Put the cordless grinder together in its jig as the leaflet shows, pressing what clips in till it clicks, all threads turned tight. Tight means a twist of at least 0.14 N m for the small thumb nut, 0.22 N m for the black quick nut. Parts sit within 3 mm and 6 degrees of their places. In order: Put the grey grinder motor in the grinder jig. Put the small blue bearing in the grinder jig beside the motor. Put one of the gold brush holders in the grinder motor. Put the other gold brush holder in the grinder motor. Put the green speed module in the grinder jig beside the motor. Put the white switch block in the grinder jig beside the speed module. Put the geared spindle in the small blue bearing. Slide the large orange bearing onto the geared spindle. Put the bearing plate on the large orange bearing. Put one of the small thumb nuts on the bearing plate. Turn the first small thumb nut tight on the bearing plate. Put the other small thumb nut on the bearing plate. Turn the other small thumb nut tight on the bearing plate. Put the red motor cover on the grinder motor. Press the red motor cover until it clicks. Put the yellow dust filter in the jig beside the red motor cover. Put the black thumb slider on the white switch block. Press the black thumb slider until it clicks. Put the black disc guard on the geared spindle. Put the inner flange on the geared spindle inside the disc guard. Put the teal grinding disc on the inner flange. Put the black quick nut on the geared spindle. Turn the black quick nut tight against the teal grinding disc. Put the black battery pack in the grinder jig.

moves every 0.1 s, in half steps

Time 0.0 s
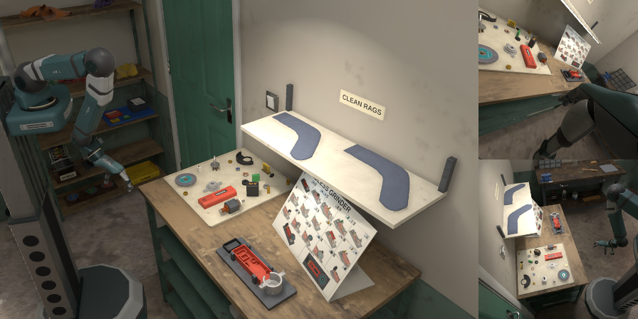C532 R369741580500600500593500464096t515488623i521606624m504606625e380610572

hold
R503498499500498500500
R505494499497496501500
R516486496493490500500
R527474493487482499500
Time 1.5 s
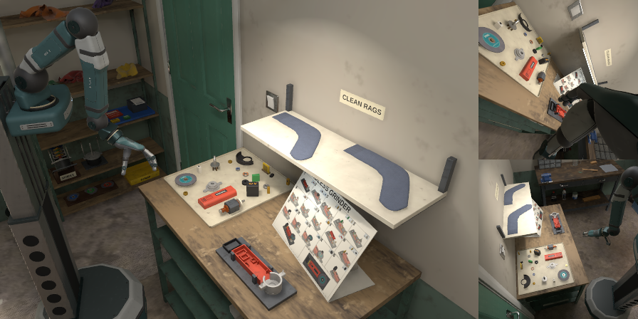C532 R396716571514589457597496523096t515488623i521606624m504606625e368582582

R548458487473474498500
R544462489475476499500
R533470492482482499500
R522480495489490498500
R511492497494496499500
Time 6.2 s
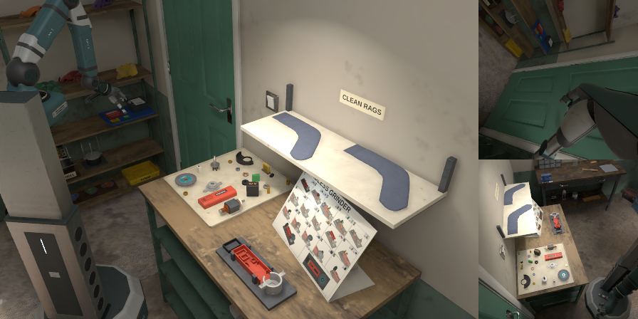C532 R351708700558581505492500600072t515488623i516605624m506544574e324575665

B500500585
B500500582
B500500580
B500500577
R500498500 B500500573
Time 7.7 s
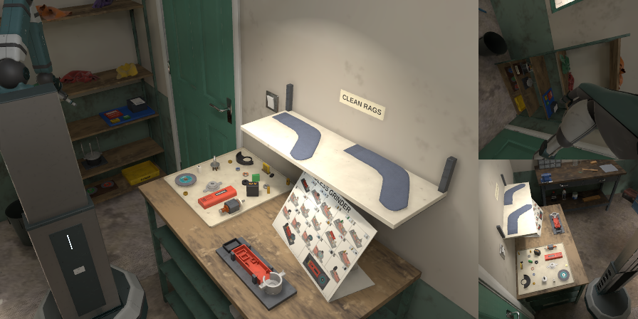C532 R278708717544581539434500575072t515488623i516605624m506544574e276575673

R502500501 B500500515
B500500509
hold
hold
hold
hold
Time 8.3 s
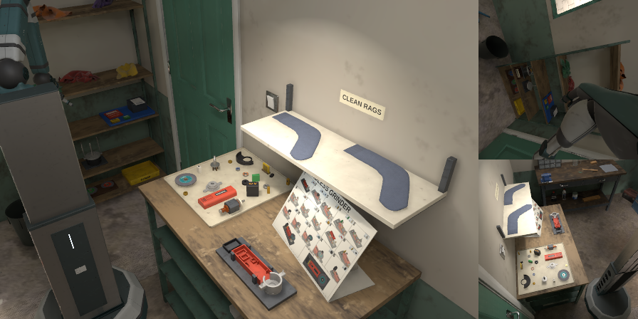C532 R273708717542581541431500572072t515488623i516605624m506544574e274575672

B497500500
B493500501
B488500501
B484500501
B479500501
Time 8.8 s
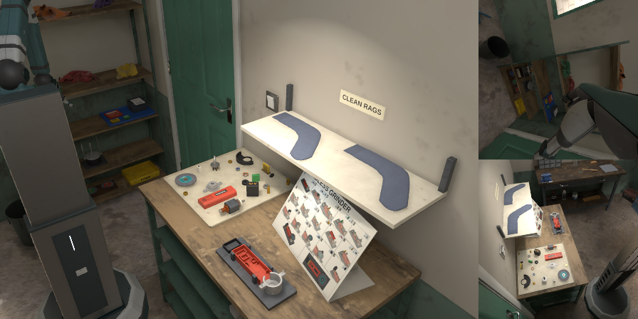C532 R275708713542581541431500572072t515488623i516605624m506544574e276575669

B475500501
B470500501
B466500502
B462500502
B458500502
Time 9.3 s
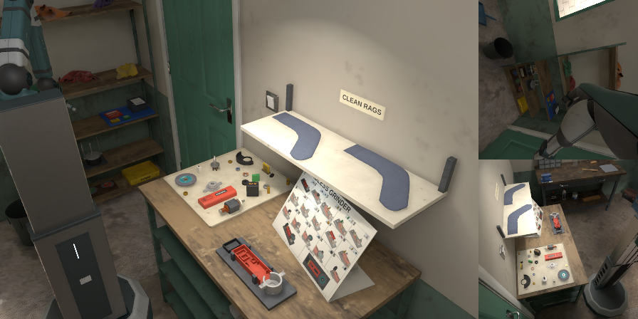C532 R284708700542581541430500572072t515488623i516605624m506544574e284575656

B454500502
B450500503
B447500503
B443500503
B440500503
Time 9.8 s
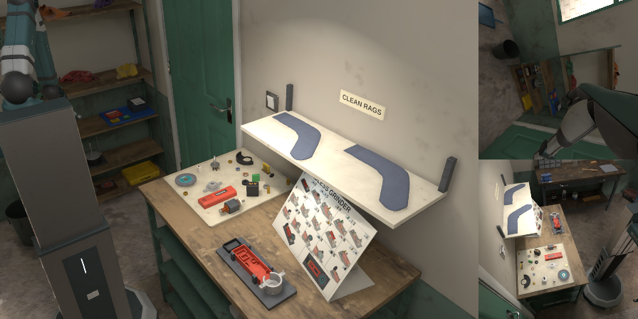C532 R297708679542581541430500571072t515488623i516605624m506544574e298575634

B437500503
B434500504
B432500504
B429500504
B428500503
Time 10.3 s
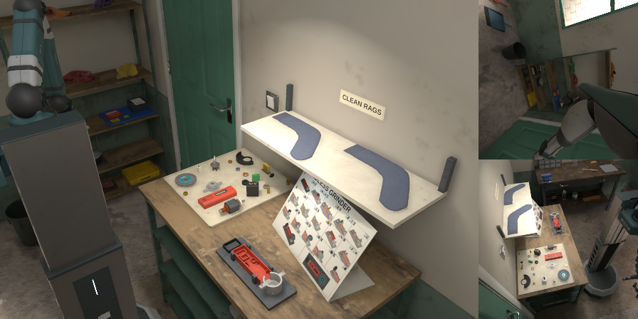C532 R316708651541581542429500570072t515488623i516605624m506544574e317575607

B425500504
B424499504
B422499504
B422500503
B420500502
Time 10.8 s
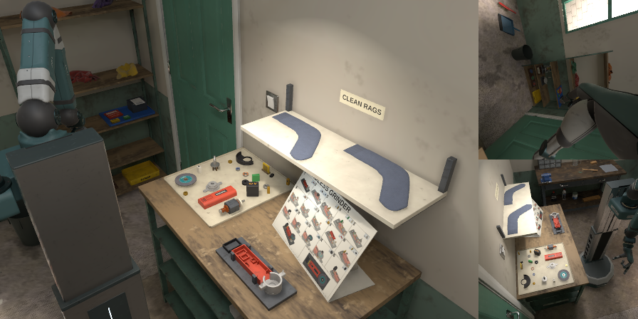C532 R337708620541581542428500570072t515488623i516605624m506544574e339575575

B419500504
B419499504
B419500504
B420500503
B421500503
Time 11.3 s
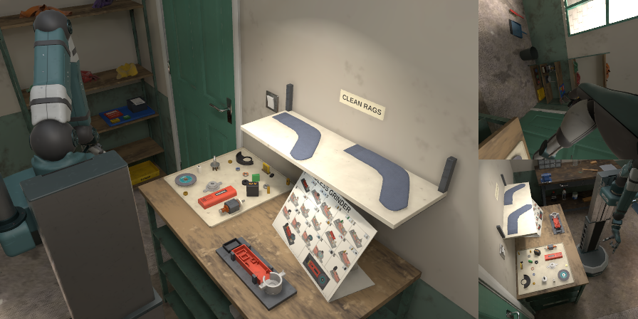C532 R358708589540581543427500569072t515488623i516605624m506544574e363575542

B421499505
B421499504
B423500503
B424500502
B426500503
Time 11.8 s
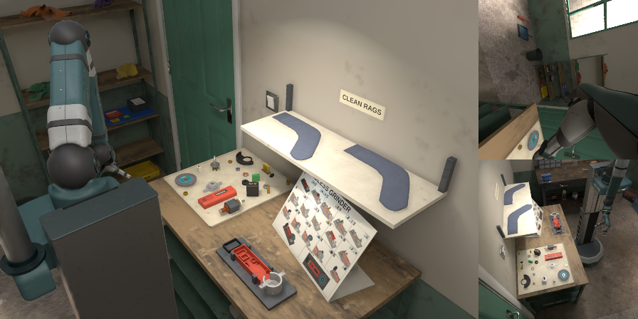C532 R383708554540581543426500568072t515488623i516605624m506544574e387575510

B428500504
B431500503
B433499504
B436499504
B439500502
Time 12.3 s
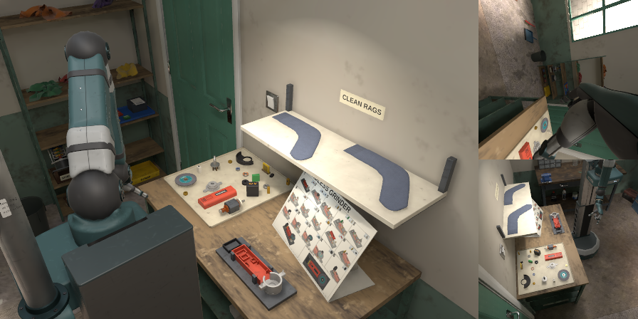C532 R401708529539581544425500567072t515488623i516605624m506544574e407575482

B441500501
B444500502
B448500503
B452500502
B456500502
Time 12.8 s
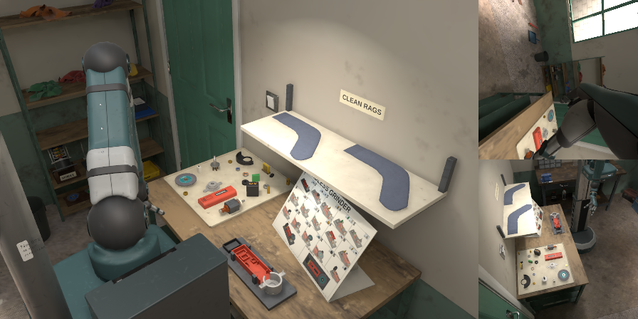C532 R420708505539581544425500566072t515488623i516605624m506544574e424575460

B460500502
B464500502
B468500502
B472500502
B477500501
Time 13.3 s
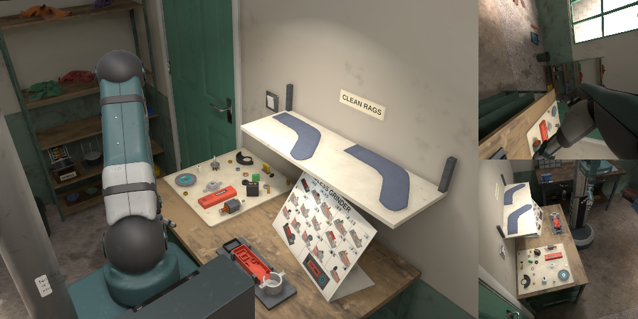C532 R431708491538581545425500566072t515488623i516605624m506544574e435575446

B481500501
B486500501
B490500500
hold
B499500497
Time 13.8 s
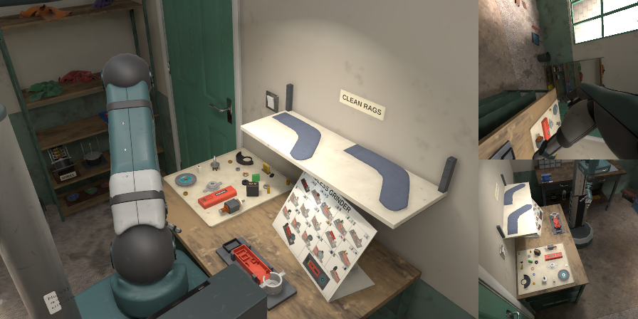C532 R435708485538581545424500565072t515488623i516605624m506544574e439575441

B500500491
B500500482
B500500472
R503500499 B500500462
R502500501 B500500453
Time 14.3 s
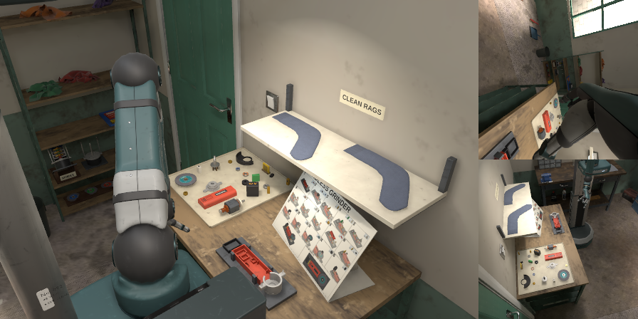C532 R444708487542581542429500571072t515488623i516605624m506544574e445575443

R502500501 B500500445
B500500439
B500500432
B500500427
R502500501 B500500421
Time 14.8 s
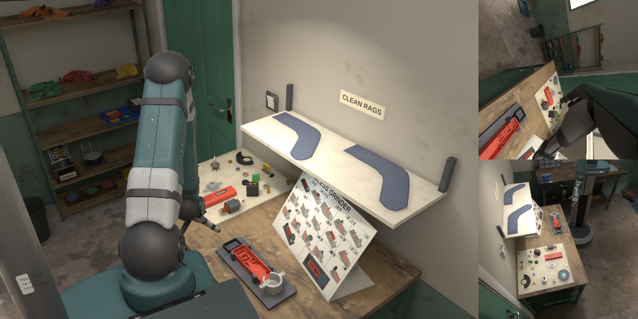C532 R471708488550581531447500585072t515488623i516605624m506544574e462575444

B500500417
B500500414
B500500413
B500500413
B500500413
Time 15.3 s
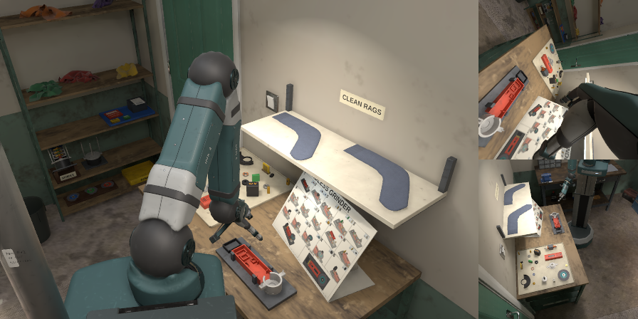C532 R506708480557581515475500597072t515488623i516605624m506544574e485575441

B500500415
B500500417
B500500421
B500500426
B500500432
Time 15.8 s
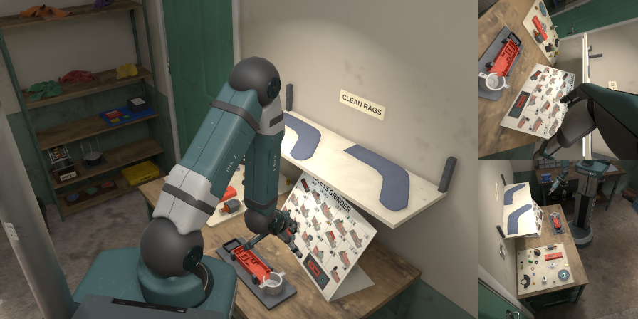C532 R536708462559581498503500600072t515488623i516605624m506544574e504575431

B500500438
B500500446
R498500499 B500500454
B500500462
B500500471
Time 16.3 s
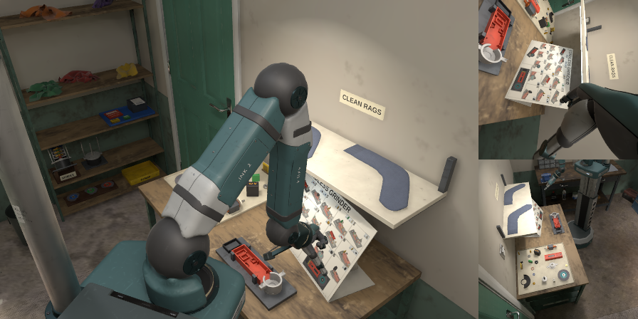C532 R552708447558581487522500598072t515488623i516605624m506544574e515575422

R500500500 B500500481
B500500491
R499500502
hold
hold
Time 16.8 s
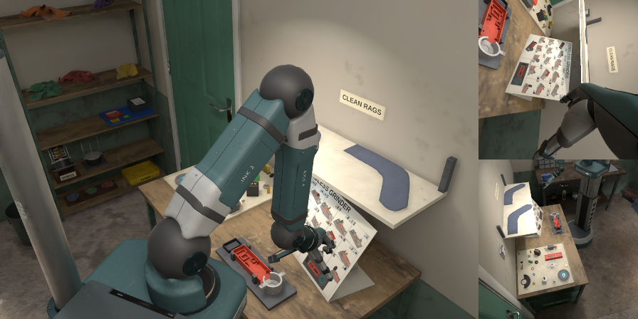C532 R555708444557581485525500597072t515488623i516605624m506544574e517575420

hold
hold
R500506500
R500514500e500514500
R500524500e498524499
R500532500e497532498
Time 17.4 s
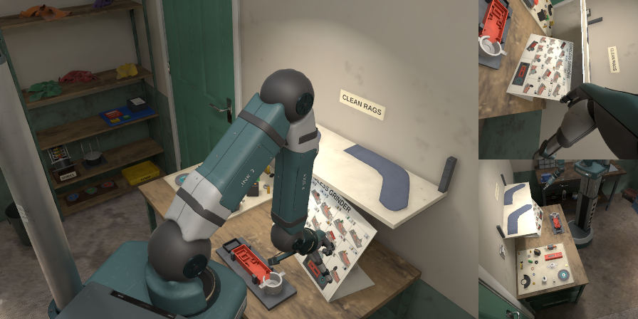C532 R555711444557581485525500597072t515488623i516605624m506544574e517578420

R500540500e500540500
R500548500e503550502
R500552500e506552506
R500548500e505548503
R500544500e502544501
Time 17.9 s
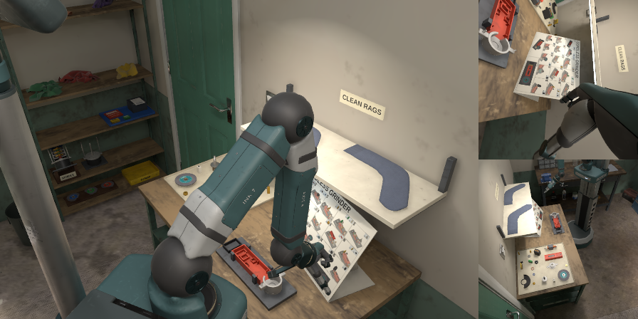C532 R555722444557581485525500597072t515488623i516605624m506544574e518590421

R500540500e498542499
R500542500e498542499
R500544500e500544500
R500546500e502546501
R500544500e500544500
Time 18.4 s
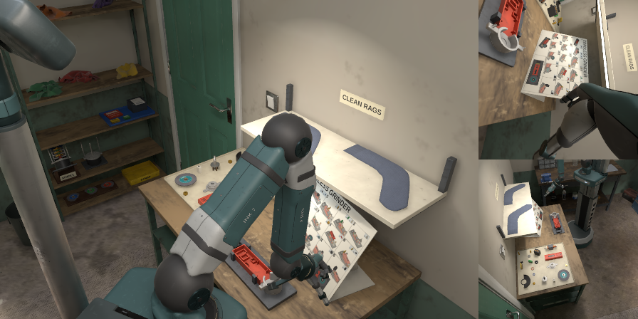C532 R555734444557581485525500597072t515488623i516605624m506544574e518601421

R500544500e500544500
R500542500e498542499
R500542500e498542499
R500544500e500544500
R498542499e500542500
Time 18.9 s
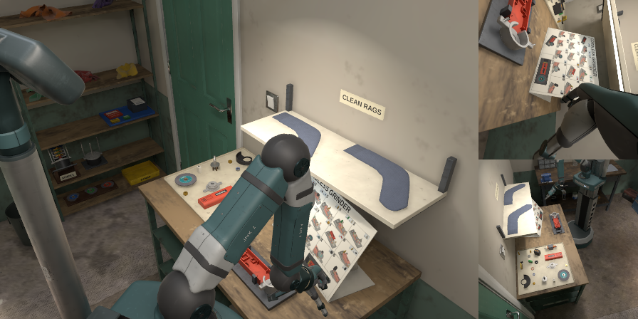C532 R555746444557581485525500597072t515488623i516605624m506544574e518613421

R500540500e500540500
R500540500e498540499
R500542500e498542499
R500544500e498544499
R500546500e502546501
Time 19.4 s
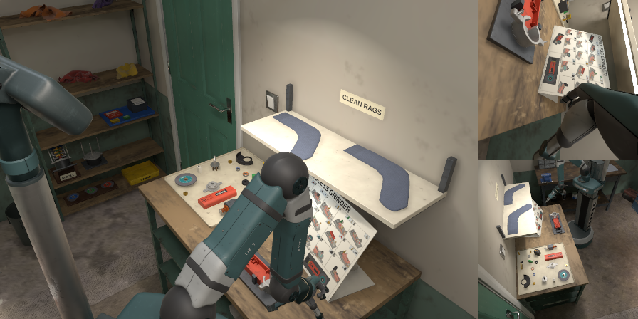C532 R555756444557581485525500597072t515488623i516605624m506544574e518623421

R500546500e502546501
R500544500e500544500
R500542500e498544499
R500542500e500544500
R500542500e500542500
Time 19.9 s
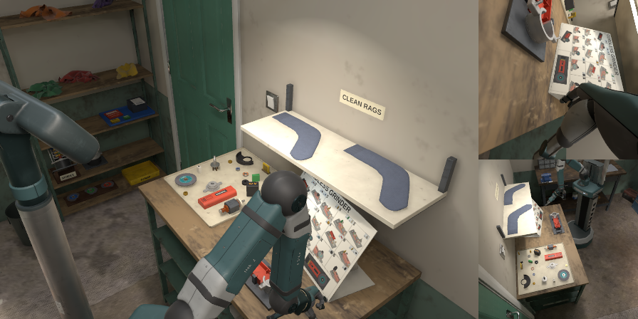C532 R555768444557581485525500597072t515488623i516605624m506544574e518635421

R500542500e500542500
R500538500e497538498
R500532500e491532495
R500522500e491522495
R500512500
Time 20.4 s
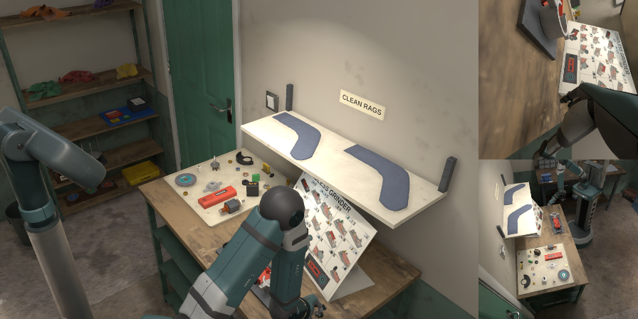C532 R555776444557581485525500597072t515488623i516605624m506544574e517644420

hold
R500502500
hold
hold
R500492500
R500482504t500505501i499495501
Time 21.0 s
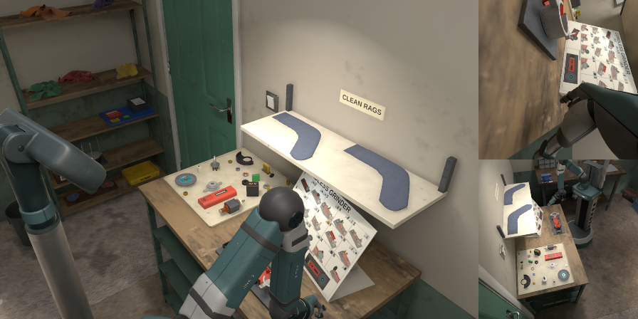C532 R555777444557581485525500597072t515488623i516605624m506544574e517643420

R497462517500496500500t500512501i499489501
R494450536500492500500t500513501i500487501
R490458566500486500500t500513500i500487500
R486474592500480500500t500502500i500498500
R484490607500478500500t500514500i500486500m500500499
